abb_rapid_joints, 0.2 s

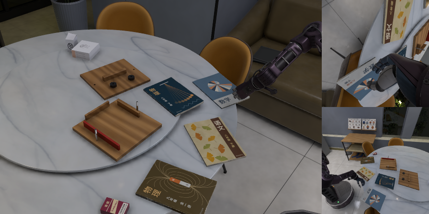R joints 40 97 -75 119 32 -60 6, 312 -516 80, -17 -80 -57, 79 23 -56, 29, tips 13 19 104, 18 60 105, 4 61 105, -10 61 102, -23 63 92. Torso joints 657. Base. Camera 857 697 1020, -10 -77 -63, -99 11 2
MoveAbsJ [39.6,97.0,-75.2,118.5,32.3,-59.8,6.4], vmax, fine, tool0;
g_MoveTo 29.3;
Set_thumb [12.7,18.5,104.4];
Set_index [17.7,60.1,105.4];
Set_middle [3.6,60.8,105.4];
Set_ring [-10.3,61.2,102.0];
Set_little [-23.4,62.9,91.7];
Set_torso [656.9];
Set_base [0.0,0.0,0.0];

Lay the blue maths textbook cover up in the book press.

MoveAbsJ [36.2,97.8,-76.2,120.0,27.7,-60.5,-5.2], vmax, fine, tool0;
g_MoveTo 29.9;
Set_thumb [12.9,17.9,104.6];
Set_index [17.7,60.4,105.5];
Set_middle [3.5,60.3,105.5];
Set_ring [-10.4,61.9,102.0];
Set_little [-23.4,62.7,91.7];
Set_base [0.0,-0.1,0.0];
